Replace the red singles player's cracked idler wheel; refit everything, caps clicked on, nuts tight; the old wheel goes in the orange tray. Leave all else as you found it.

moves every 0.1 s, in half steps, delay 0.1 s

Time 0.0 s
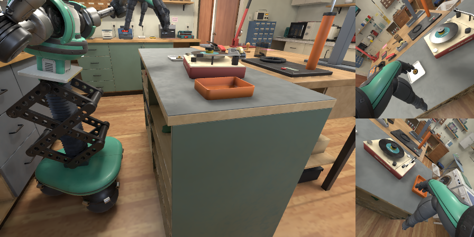C528 R475501404501600500598499520096t515488623i521606624m504606625r487607622l472604602e399507361 L465500519501600500402501481096t515512623i521394624m504394625r487393622l472396602e405477589

hold
R497490499 L497492499e505510497
R496474498e501484502 L496474498e515518490
R496456498501500497500e497464502 L496456498501500497500e518514483
R497444499e493448500 L496444498e514504478
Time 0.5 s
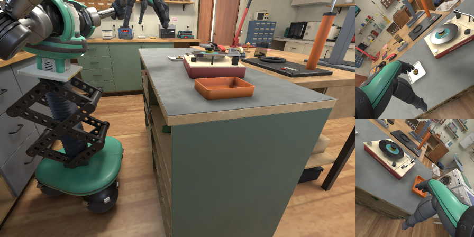C528 R475498404501600500598499520096t515488623i521606624m504606625r487607622l472604602e399505361 L464496519501600500402501481096t515512623i521394624m504394625r487393622l472396602e407479588

R496452501e492444498 L496450501e515506475
R500458500e494450499 L501460502501500502500e510506476
R504472499499500503500e496462501 L506476501e507508478
R506488501e501480504 L506490501499500503500e505518479
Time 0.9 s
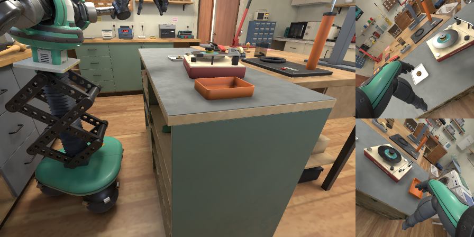C528 R475488404502600500598498520096t515488623i521606624m504606625r487607622l472604602e397494361 L464486519501600500402501481096t515512623i521394624m504394625r487393622l472396602e410480583

L503502501e506522484
R501504502
hold
hold
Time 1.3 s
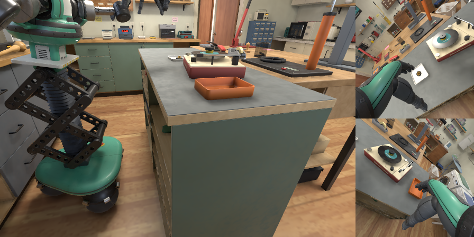C528 R475488404501600500598499520096t515488623i521606624m504606625r487607622l472604602e397492361 L465486520500600500402500481096t515512623i521394624m504394625r487393622l472396602e410483581

hold
hold
Li501500500r500513502l500503502
Li502500500m501500500r500540494l502524507
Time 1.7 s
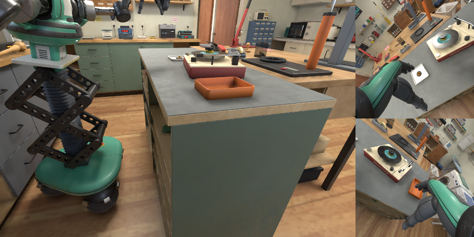C528 R475487404501600500598499520096t515488623i521606624m504606625r487607622l472604602e397492361 L464485519500600500402500481096t515512623i521394624m504394625r487394622l472396602e410483581

Li502500500m502500500r502561468l506556494
Lr503550450l507560465
Lr502524457l504537454
Lr501505479l501509465
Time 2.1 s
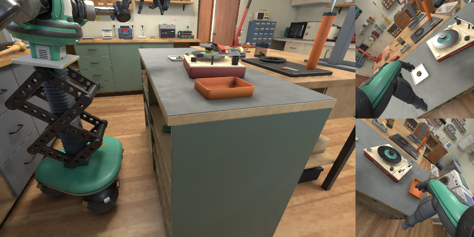C528 R475487404501600500598499520096t515488623i521606624m504606625r487607622l472604602e397492361 L465485519500600500402500481096t515512623i523394624m506394625r490459582l478460584e410483581

hold
Lr500500495l501499495
Lr500499495
Ri501500500r500487501l500497502
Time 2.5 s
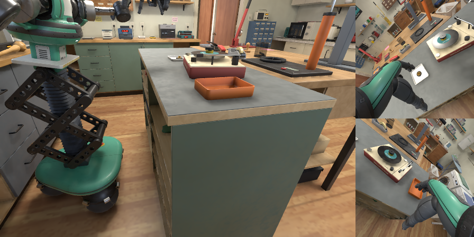C528 R475487404501600500598499520096t515488623i521606624m504606625r487607622l472604602e397492361 L465485519500600500402500481096t515512623i523394624m506394625r490461568l479461560e410483581

Ri502500500m501500500r500460494l502476507
Ri502500500m502500500r502439468l506444494
Rm502500500r503450451l507440465
Rr502476457l504463454
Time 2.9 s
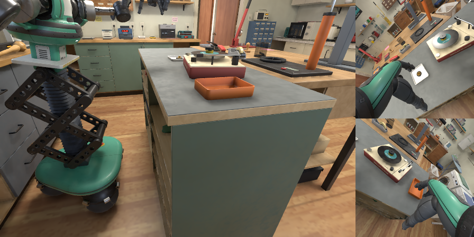C528 R475487404501600500598499520096t515488623i523605624m506606625r489544592l477548595e397492361 L465485520500600500402500481096t515512623i523394624m506394625r490460566l479461560e410483581

Rr501495479l501492467
Rl500501486
Rr500501495l501501495
B502496503
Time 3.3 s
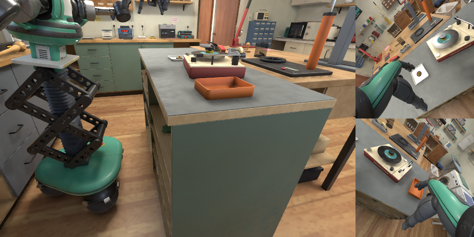C528 R475487404501600500598499520096t515488623i523606624m506606625r490539571l478539562e397492361 L465485520500600500402500481096t515512623i523394624m506394625r490460566l479461560e410483581

B507487509
Rl500500499 B513476518
Rr500500499 B520465527
B525455534
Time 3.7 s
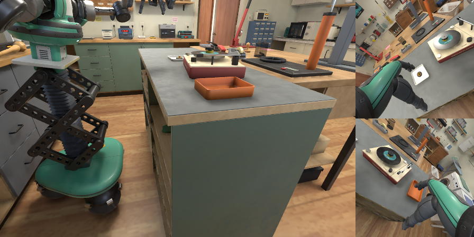C528 R482486404501600500597499524096t515488623i523606624m506606625r490540567l479539560e404492358 L467485519501600499403501477096t515512623i523394624m506394625r490460566l479461560e411483578

B529448538
B532444541
B533443543
B532445543
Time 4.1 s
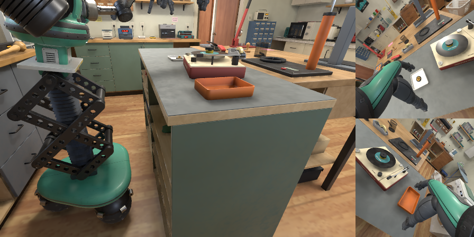C528 R508487400501600500594499535096t515488623i523606624m506606625r490540566l479539559e432492347 L480485512501600500406501466096t515512623i523394624m506394625r490460566l479461560e417483567

B530448540
B526454535
B521462529
B515472521
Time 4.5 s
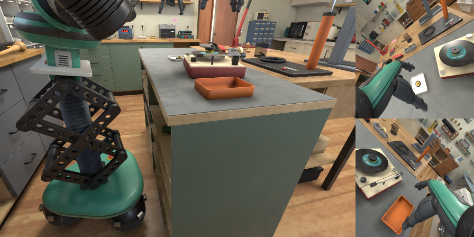C528 R533488400500600500589499545096t515488623i523606624m506606625r490540566l479539559e465491340 L493486509500600500410500456096t515512623i523394624m506394625r490460566l479461560e423483555

B509483513
hold
hold
hold
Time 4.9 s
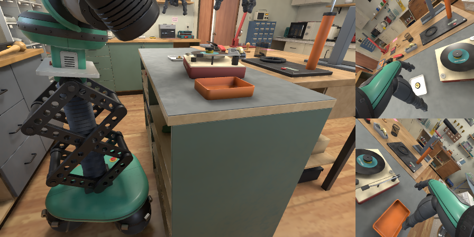C528 R539487401501600500588499548096t515488623i523606624m506606625r490540566l479539559e476491338 L495485509500600500412500453096t515512623i523394624m506394625r490460566l479461560e426483551

hold
hold
hold
Re506508505
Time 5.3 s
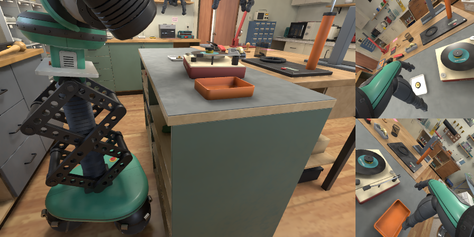C528 R539487401501600500588499548096t515488623i523606624m506606625r490540566l479539559e476492338 L495485509501600500412500453096t515512623i523394624m506394625r490460566l479461560e426483552

Re511518512
Re513524515
R500502510500506500500t500505501i500491501m500494500e510512510 L497500507t500495501i501509501m500506500
R500512524500518500500t500511501i500486501m500489500e507488503 L491508518t500489501i501514501m500511500e476492519
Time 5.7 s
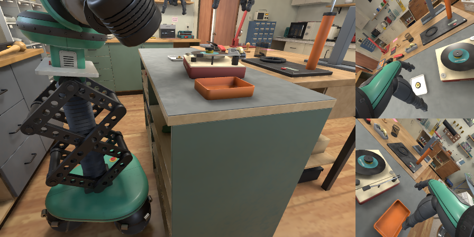C528 R539487402501600501589499546096t515489623i523603625m506605625r490540566l479539559e479495340 L495486509501600500412500453096t515511623i523397625m506395625r490460566l479461560e425483552

R499516544498534501500t500511501i501486500m500488500e514476507 L484508533t500489501i500514500m500512500e457484532
R499522559498546501500t500513500i501489500m500488500e536492531 L477512545t500487500i500511500m500512500e443480537
R499526573500554500500t500512500i500488500m500488500e558514560 L474514554t500488500i500512500m500512500e433480536
R501534587500560500500t500512500i500494500m500488500e572516584 L469520565t500488500i500513500m500512500e423490536
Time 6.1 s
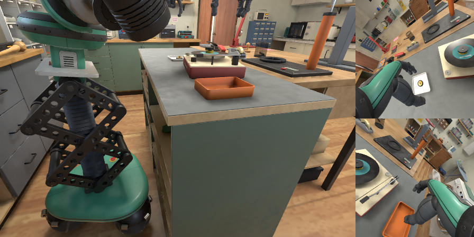C528 R539492414500600500598500518067t515505624i524585625m506589625r490540566l479539559e485494346 L491488517501600500412501453067t515495624i524415625m506411625r490460566l479461560e414479559

R502534591500562500500t500506500i500495500m500495500e571496590 L467520569t500487500i500512500m500512500e424504530
R500528582499556498500t500504500m500495500e552460566 L470518562t500489500i500505500m500512500
R499524569499548498500m500499500e536434546 L474514554t500491500i500505500m500505500
R499522559500546500500t501518498i499491499m500490498r500500498l500500499e528418544 L475514549t500498500m500505500
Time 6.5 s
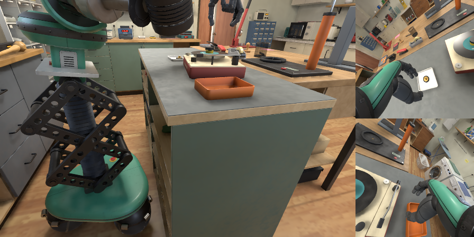C528 R539497430501600500598499482054t515512624i524581625m506582625r490540566l479539559e495491359 L486492529501600500412501453042t515482624i524425625m506425625r490460566l479461560e403480564

R500524563501550502500t500503500i500498500m500498500r500500499l501500500e526410555 L474516551t500497500
R500528570501554502500t500498500i500501500r500500501l500500501e524406578 L471518556t500495499i500503499m500504499
R501530579500558500500r500500501l500500501e522416599 L469520565t501480495i499510498m500510497r500500497l500500498
R502530588499564498500m500502500e517426624 L466522571t500497500i500501500m500502500r500500499l500499500
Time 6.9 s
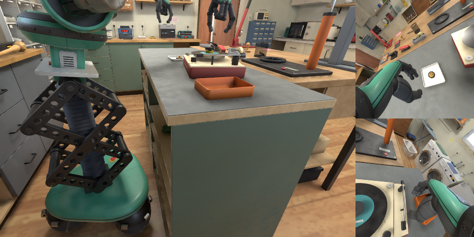C528 R539502444499600500586500448047t515516624i524578625m506579625r490540566l479539560e501473371 L480495540501600500412501453033t515477624i524430625m506429625r490460566l479461560e391483566

R503532593499568498500i500501500 L465524572t500505501i500497501m500497501r500500501l500500501
R501532594501570497500 L465522570l500500501
R499530588502564499500 L470518562r500500501
R501524577502556499500e474478625 L476514550i500499500e468500495
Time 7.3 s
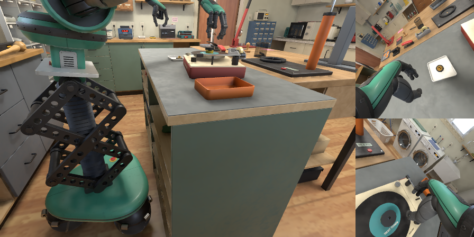C528 R539510463500600499551500414051t515514624i524579625m506580625r490540566l479539560e503462399 L473500555500600500412500453033t515477624i524429625m506428625r490460566l479461560e377484567

R501518558502542499500e474488600 L482510537
R502512538502528499500e480498562 L487506523
R501506519502514499500e489502534 L493500512
hold
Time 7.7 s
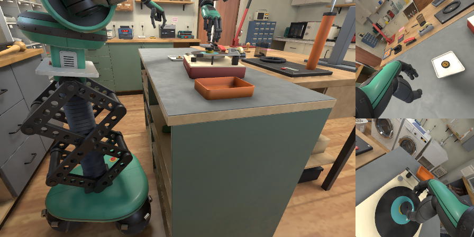C528 R539513474500600500526500403051t515514624i524579625m506580625r490540566l479539560e498460420 L470502562500600500412500453035t515478624i524428625m506428625r490460566l479461560e369484566

hold
hold
hold
hold
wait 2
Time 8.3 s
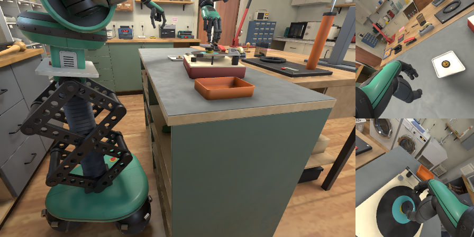C528 R539513474500600500526500403051t515514624i524579625m506580625r490540566l479539560e498460422 L470502562500600500412500453035t515478624i524428625m506428625r490460566l479461560e369484566

R498498501
L497498499
hold
hold
hold
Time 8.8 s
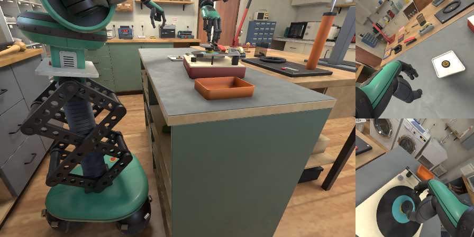C528 R539513475500600500526500403051t515514624i524579625m506580625r490540566l479539560e498460422 L469502562500600500412500453035t515478624i524428625m506428625r490460566l479461560e369484566

R497514502
R493528505 L500500500
R493536507
R495534506
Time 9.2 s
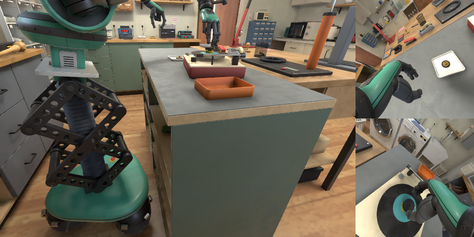C528 R538517475500600500526500403051t515514624i524579625m506580625r490540566l479539560e498461422 L469502562500600500412500453035t515478624i524428625m506428625r490460566l479461560e369484566

R497526502
R499518498
hold
R500502500
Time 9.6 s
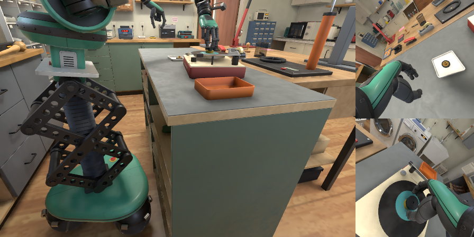C528 R537522476500600500526500403051t515514624i524579625m506580625r490540566l479539560e499464423 L469502563500600500412500453035t515478624i524428625m506428625r490460566l479461560e369484566

hold
hold
Rt500503500i500497500m500497500
Rt500505500i500495500m500495500
R499498498500498500500t500505500i500495500
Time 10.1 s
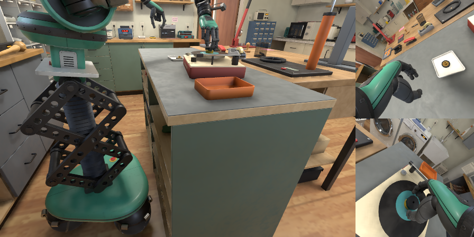C528 R537522476500600500526500403048t515515624i524578625m506579625r490540566l479539560e499464423 L469502563500600500412500453035t515478624i524428625m506428625r490460566l479461560e369484566

Rt500504500i500495500m500495500
R500500500500498500500t500499500i500495500m500495500
Ri500495500m500495500
R502500499500498500500i500495500m500495500
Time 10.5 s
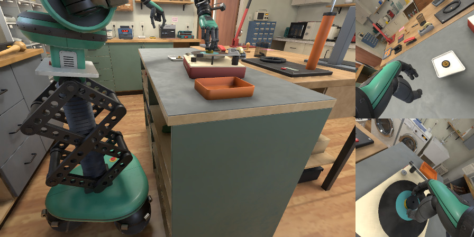C528 R537522476500600500527500404039t515518624i524571625m506572625r490540566l479539560e499464422 L469502563500600500412500453035t515478624i524428625m506428625r490460566l479461560e369484566

R500498500500492500500i500495500m500495500
R500498500500458500500i500495500m500495500e499462477
R500498500500420500500t500505499i500498499m500498499
R497500499501398502500t501516497i499494498m500494497r500500498l500500498
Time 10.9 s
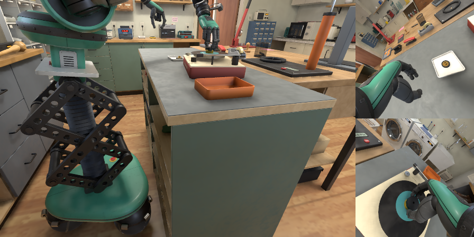C528 R538522476500600500545500411036t515516624i524567626m506568626r490540566l479539560e499462420 L470502562500600500412500453035t515478624i524428625m506428625r490460566l479461560e369484566

R497502499501392502500t501526494i498489496m500490495r500500497l501500497
R497500499501390502500t501528493i498486496m500487495r500500497
R497500499500390500500i498484495m500487495r500500497l501501497e504490400
R496500498502390499500r500500497
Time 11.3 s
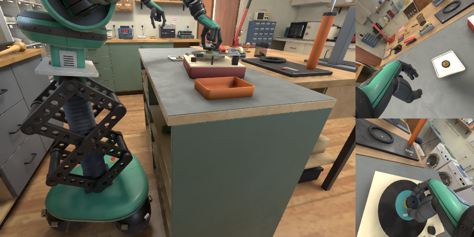C528 R538522476500600500595500468032t516521624i524568625m506568625r490540563l479539557e501456403 L470502563500600500412500453035t515478624i524428625m506428625r490460566l479461560e369483566

R496500498503390501500r500500497l500500498
R496500498501390502500r500500497l500500498e496524406
R495500496501392502500
R495500496503398501500m499486495r500501497l500501498
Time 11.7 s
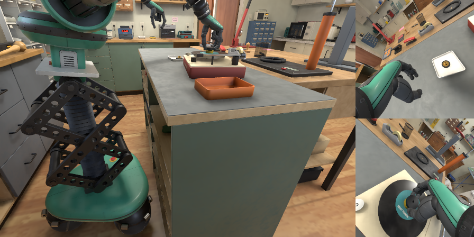C528 R538522476500600499589500545032t516522624i524569625m506568625r490540560l479540554e501458383 L470502563500600500412500453035t515478624i524428625m506428625r490460566l479461560e369484566

R495500496503404501500e497532456
R497500495501408502500
R497500495501412502500i497481495m500484494r500501499l500501498
R498500494501412502500e515572504
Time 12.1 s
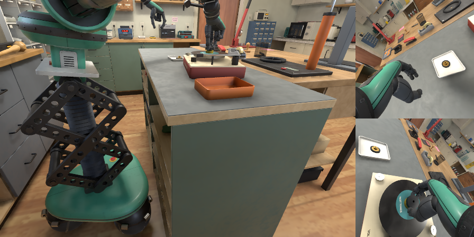C528 R538522476500600499540500592032t515522624i524570625m505569625r490541558l478541552e500465374 L470502563500600500412500453035t515478624i524428625m506428625r490460566l479461560e369484566

R498502494500404500500
R500502493499394503500r499501499
R500502493499390503500
R500500493499390503500
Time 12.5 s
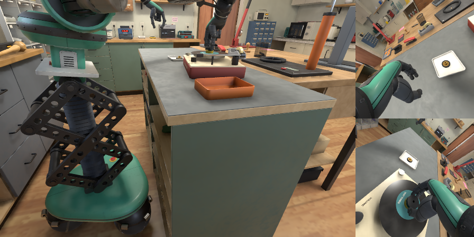C528 R538522477501600500471500596032t515522624i523570626m505569625r490542556l478542551e504476380 L469502563500600500412500453035t515478624i524428625m506428625r490460566l479461560e369484566

R500500493498390501500
R500500493499398503500e497498623
R500500493499438503500
R501500494498476501500
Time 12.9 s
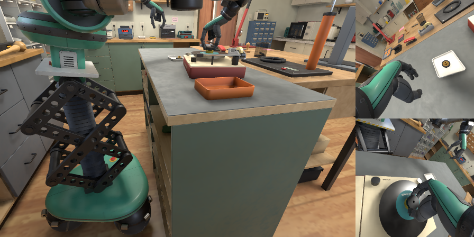C528 R537522477500600501414500552032t514522624i523569626m505569625r490542556l478542551e506479402 L469502563500600500412500453035t515478624i524428625m506428625r490460566l479461560e369484566

hold
hold
R503500493498506501500t503517496i499487496m500489496r500501500
R504500495498510501500t501505499i500496499m500497499r500501500
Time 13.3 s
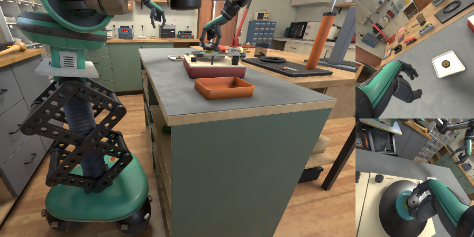C528 R537522477500600501412500548032t514522624i523569626m505569625r490542556l478542551e505479407 L469502563500600500412500453035t515478624i524428625m506428625r490460566l479461560e369484566

R504500495498518501500t500499500i500501500m500501500r500499500
R504500495498532501500t500499500i499501500m500501500r500499500
R502502496498562501500t500498500i499501500m500501500e504496425
R502502496498590501500t501497500i499501500m500501500
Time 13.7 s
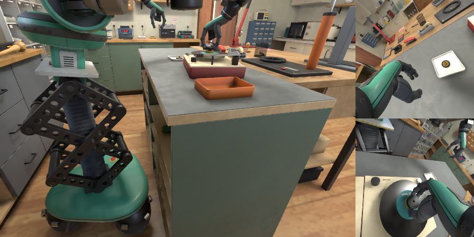C528 R538522476501600500427501568037t513520624i524572626m505572626r490542556l478542551e506479398 L469502563500600500412500453035t515478624i524428625m506428625r490460566l479461560e369484566

R501500494501604502500t501494500i500506499m500505499r500500502l500499501
R501500497501608502500t501494500i500509499m500509499r500500504l500499503e483484398
R499498498501604502500i500508499m501508499r500499503l501498506
R497498499501600502500m501504500r500499506 L500500500
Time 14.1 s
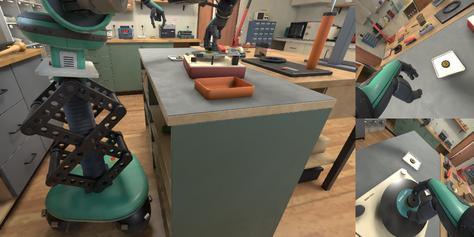C528 R538522476500600499483501598049t514515624i524580625m505579625r490541559l478541553e505477382 L469502562500600500412500453035t515478624i524428625m506428625r490460566l479461560e369484566

R497500499501596502500i500499500m501500500l500500502e483458461
R498498501500594500500r500500504l500500502
R498498501500594500500t501500501r500500502l501499502
R498500501500596500500m500499500r500500502l501499503
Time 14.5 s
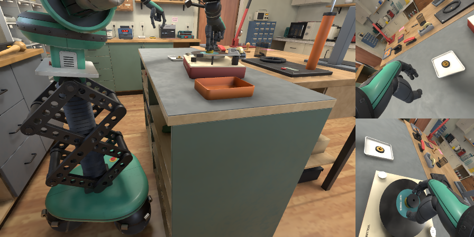C528 R538522476500600499549501587052t514514624i524580625m507581625r490540564l478540557e501469373 L469502562500600500412500453035t515478624i524428625m506428625r490460566l479461560e369484566

R500500500500598500500
R501498502497602499500
R501498502497606499500e509472581
R501498502497608499500 L500500500498500501500
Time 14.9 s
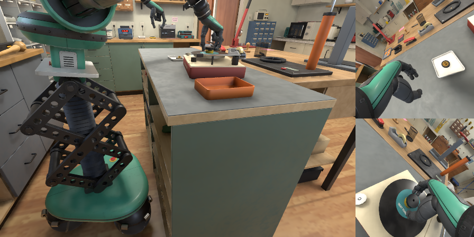C528 R537522476500600500594500534051t515514625i524580625m507580625r490540566l479539559e502464380 L469502562500600500412500453035t515478624i524428625m506428625r490460566l479461560e369484566

R500498500497608499500e503484597
R499500498497608499500
R500500500497608499500e492500602
R498500501498608501500 L500498500
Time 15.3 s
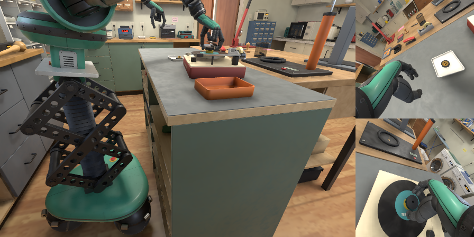C528 R538522476501600501587500451051t515514625i524580625m507580625r490540566l479539559e502460403 L470502562500600500412500453035t515478624i524428625m506428625r490460566l479461560e369484566

R497500499498608501500e483506596
R497498499498606501500e474498597
R498496501498590501500
R498496501500550500500
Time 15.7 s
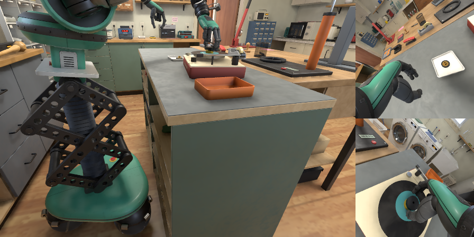C528 R538522476501600500538500408051t515514625i524580625m507580625r490540566l479539559e500461418 L470502562500600500412500453035t515478624i524428625m506428625r490460566l479461560e369484566

hold
hold
hold
Rt500504499i500496500m500496500
